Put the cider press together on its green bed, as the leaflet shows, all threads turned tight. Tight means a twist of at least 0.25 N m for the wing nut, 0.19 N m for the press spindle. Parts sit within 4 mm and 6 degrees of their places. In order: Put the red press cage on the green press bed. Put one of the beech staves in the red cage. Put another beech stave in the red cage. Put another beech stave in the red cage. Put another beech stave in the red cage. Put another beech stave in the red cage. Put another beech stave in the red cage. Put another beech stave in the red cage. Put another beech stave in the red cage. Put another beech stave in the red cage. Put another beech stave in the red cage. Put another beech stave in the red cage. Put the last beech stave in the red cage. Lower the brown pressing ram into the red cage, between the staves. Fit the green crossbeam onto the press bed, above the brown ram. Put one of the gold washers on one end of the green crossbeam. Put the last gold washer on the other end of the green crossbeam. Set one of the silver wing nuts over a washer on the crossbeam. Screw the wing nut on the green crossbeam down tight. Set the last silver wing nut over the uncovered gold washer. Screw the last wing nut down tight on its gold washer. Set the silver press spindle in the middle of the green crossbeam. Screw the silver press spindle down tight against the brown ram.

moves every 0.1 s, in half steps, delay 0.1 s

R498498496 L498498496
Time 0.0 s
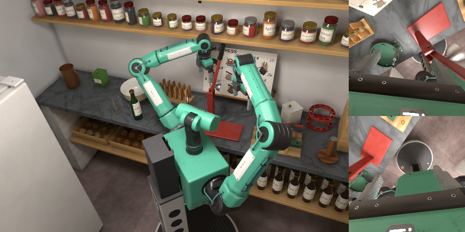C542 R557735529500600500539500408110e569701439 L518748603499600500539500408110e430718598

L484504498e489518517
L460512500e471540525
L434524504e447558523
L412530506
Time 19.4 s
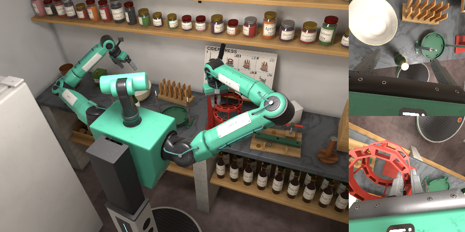C542 R526742535501600500402501481015e573684455 L407746640534592517578482441110e314742596

hold
hold
R484508511501498498500
R461522528501496498500
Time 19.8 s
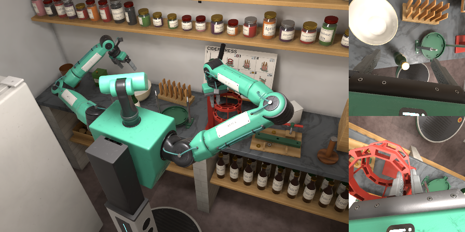C542 R526742535501600500402501481015e573684455 L406746640534592517578482440110e314742596

R435536546500492497500
R417546555501490498500e466470607
R402552559500488500500e455470622
R395552555500488500500e445476627
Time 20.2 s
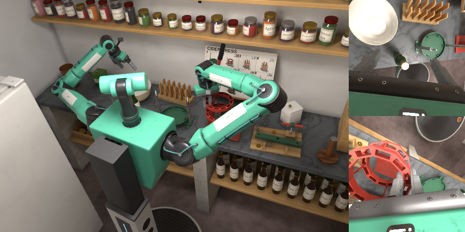C542 R514750544502600500403501476015e569679471 L406746640534592517578482441110e314742596

R391550553501488498500e437484628
R389550549503488500500e429492625
R389552549502486501500e423500623
R391552550500486500500e420510620
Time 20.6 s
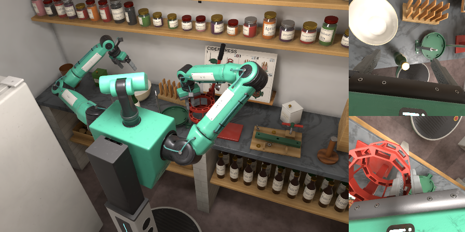C542 R492761556502600499405501468015e557676498 L406746640534592517578482441110e314743596

R394554552500486500500e415520614
R396556556500486500500e414530608
R403560564502486501500e415540601
R412562569503484500500e415550594
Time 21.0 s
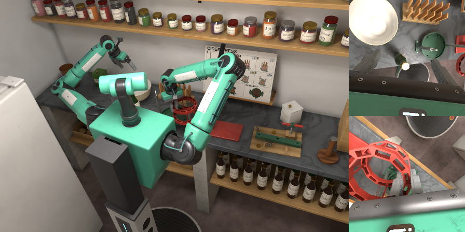C542 R470773568501600498409500458015e539680522 L406746640534592517578482441110e315743596

R428568578503484500500e424562586
R445572589503484500500e434572576
R471570594503486500500e450578562
R492564592504488501500e466574547
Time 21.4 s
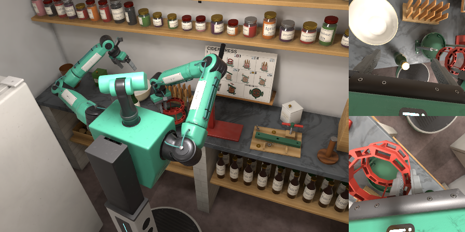C542 R454788585501600498415500448015e524692541 L406746640534592517578482441110e315742596

R505548572504492501500e477558533
R512532550503494500500e486542522
R509512524e491522511
Re494508505
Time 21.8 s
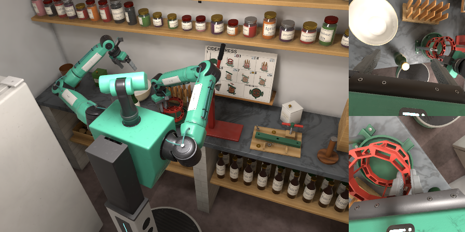C542 R453800601500600499419499442015e519705548 L406746640534592517578482440110e315742596

hold
hold
hold
hold
R504496498
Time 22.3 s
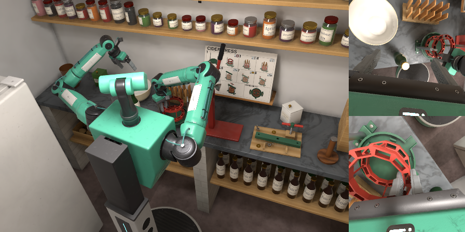C542 R454800602500600500419500441015e519705548 L406746640534592517578482441110e315742596

R506496499
hold
hold
hold
hold
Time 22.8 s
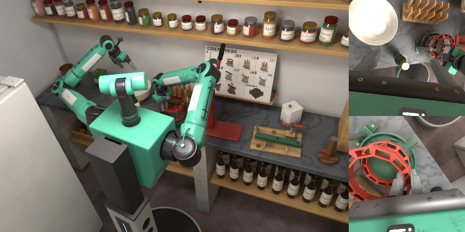C542 R454800602500600500419500441015e519706548 L406746640534592517578482440110e315742596

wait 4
R500498497
R501504496
R501508496504500498500
R501508496
R501508496501498498500
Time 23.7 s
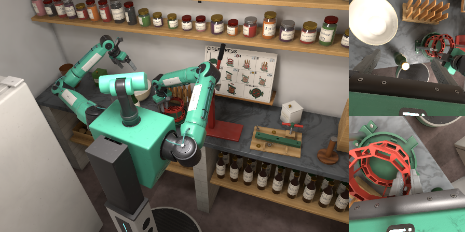C542 R454802602500600501419500441015e519706549 L406746640534592517578482440110e315742596

R501508498
R501508498
R500508497
R501508496
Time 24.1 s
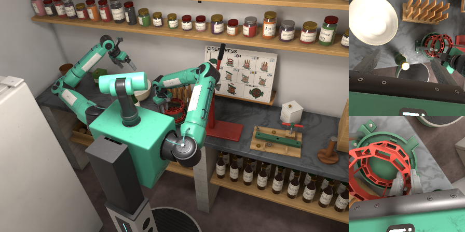C542 R454804602500600500419500441015e519707549 L406746640534592517578482441110e315742596

R501508496
R501508496
R500510497
R501512498
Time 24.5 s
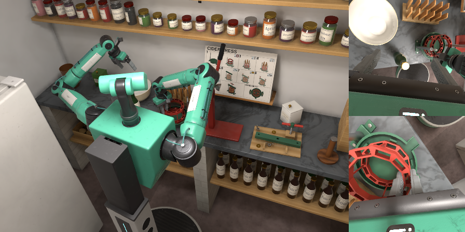C542 R454806602501600500419501441015e518708550 L406745639534592517578482440110e315742596

R501496498
hold
hold
R501498496501500498500
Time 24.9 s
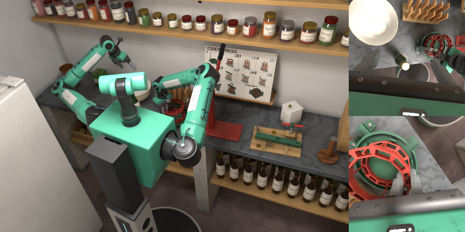C542 R454806603501600500419501441015e518709550 L406746640534592517578482441110e315743596

hold
R501496496
R501498496
R501502498500502500500
R501506498
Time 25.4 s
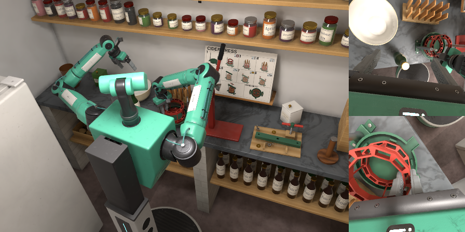C542 R454806602501600500419501441015e518708550 L406746640534592517578482440110e315742596

R501512498
hold
R501496498
hold
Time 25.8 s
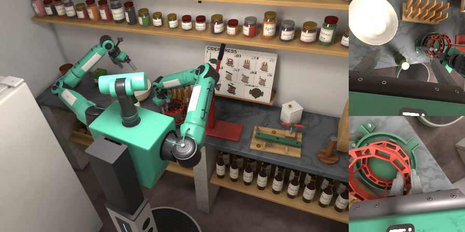C542 R454806602501600500419501441015e518709550 L406745639534592517578482440110e315742596

hold
hold
hold
hold
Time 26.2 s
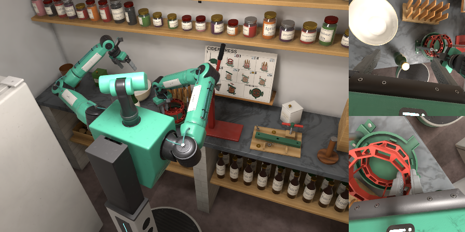C542 R454806603501600500419501441015e518709550 L406746640534592517578482440110e315743596

R502498497500500503526
hold
R501500496
hold
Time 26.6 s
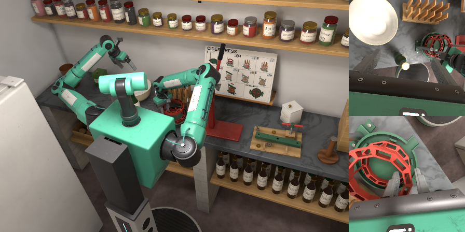C542 R455806603499600500419500442042e519709549 L406746640534592517578482440110e315742596

R500486497
R501460496
R511434489500488500500
R529414472500470500500
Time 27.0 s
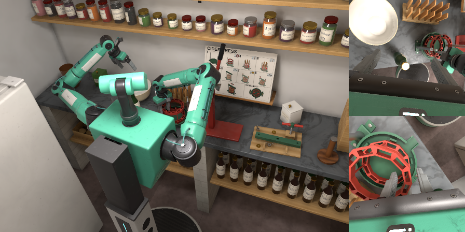C542 R454802602499600500419499441041e519707549 L406746640534592517578482440110e315743596

R548408451500462500500
R560414432500462500500
R568424418499466502500
R571428411497470500500e582456426
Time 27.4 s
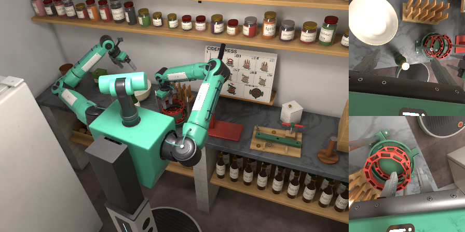C542 R462785593500600500435500424041e531697539 L406746640534592517578482440110e315742596

R573432408498474499500e578458418
R573434408498476499500e577466413
R575434406497476500500e579476407
R575434406497478500500
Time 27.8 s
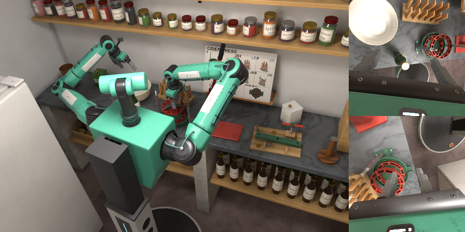C542 R475772577500600500450500414041e548688522 L406746640534592517578482440110e314743596

R576436404498480499500
R575436406500480500500
R572436409500480500500e562502386
R569440414498482499500e552506389
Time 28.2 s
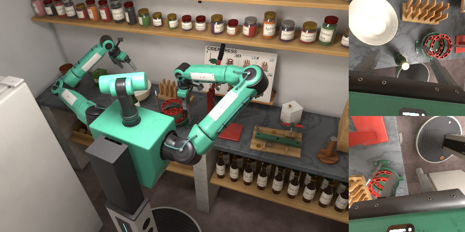C542 R492757556499600500466500406041e564685499 L406746640534592517578482440110e314742596

R559448427498484499500e539510406
R544462446498488499500e528512431
R527476465498492499500e516508459
Re507504485
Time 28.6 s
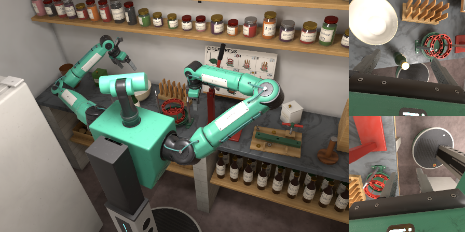C542 R504747541500600501477501403041e573687478 L406745639534592517578482440110e314743596

hold
R501500498
hold
L511502496
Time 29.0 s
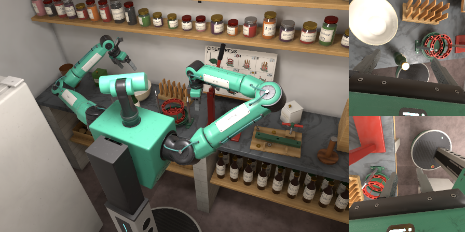C542 R505745539500600500479500402041e573687476 L406746640534592517578482441110e315743596

R501498496 L530514498498500503500
L554532501495498506460
L578546507496498509460
L594556506494498511460
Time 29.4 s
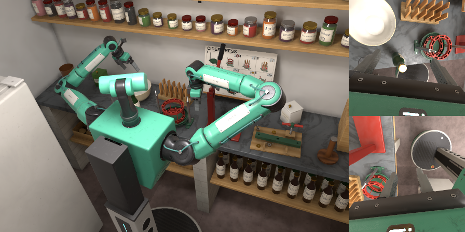C542 R505745539500600500479500402041e573687476 L412749640532593516579483441098e319744600

L600560504492496514460
L602562502488496516474
L603564501485496519500e617514552
L602566502483496522500e614494545
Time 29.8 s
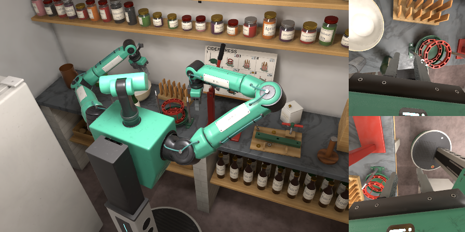C542 R505745539500600500479500402041e573687476 L432762641523597510582487444031e339750612

L600566504483496522500e616480539
L598566507484496521500e615484530
L598564510487496517500e617496522
L600564514489496514500
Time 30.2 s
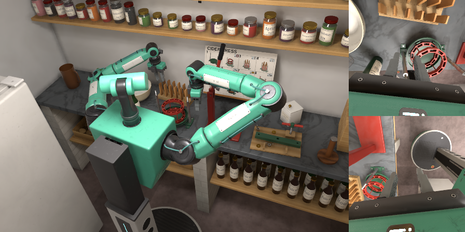C542 R505745539500600500479500402041e573687476 L453776643506600498585494448031e363748620

L602562515491496511500
L597560514493498510500
L592556515492498507500
L576548513495498504500
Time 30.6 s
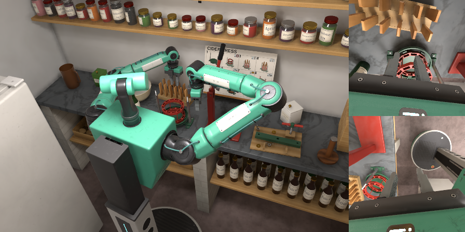C542 R506745539500600500479500402041e573687476 L475789646496600491587499450031e389750621

L555534510498500503500
L532520504
hold
L499500502
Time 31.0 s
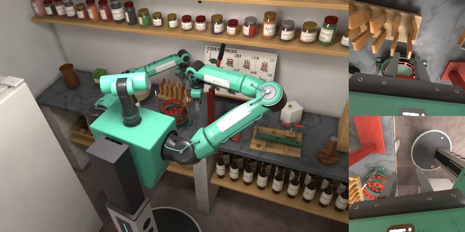C542 R506745539500600500479500402041e573687476 L488797648493599488587500450031e405752618

hold
hold
hold
hold
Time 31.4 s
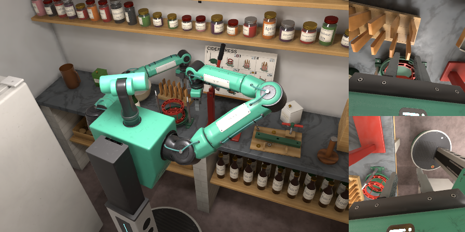C542 R506745539500600500479500402041e573687476 L488797648493599488587500450031e405752618

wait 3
L500508493502500501500
L502518491
L502522491502500501500
L499518494
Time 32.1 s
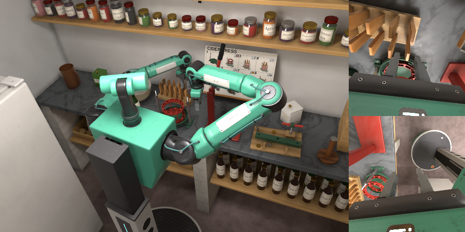C542 R506745539500600500479500402041e573687476 L488799647493599489587501450031e405753618

L496510495
hold
hold
L498498499500500500469
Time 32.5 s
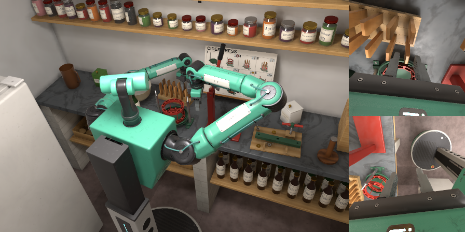C542 R506745539500600500479500402041e573687476 L488802647492599489587501450031e405754618

hold
hold
hold
hold
